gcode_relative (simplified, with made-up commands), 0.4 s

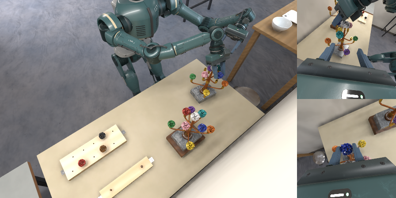R 623 53 245, 53 -12 -84, -23 -97 0, 36. L 538 208 270, 14 -86 -49, -99 -16 1, 70. Base. Camera 834 -591 945, -42 33 -85, 65 76 -3

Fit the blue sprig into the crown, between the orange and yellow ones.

T1 G91 G1 X-0.2 Y0.1 Z-8.7 A0.0 B0.0 C0.0 S23.7
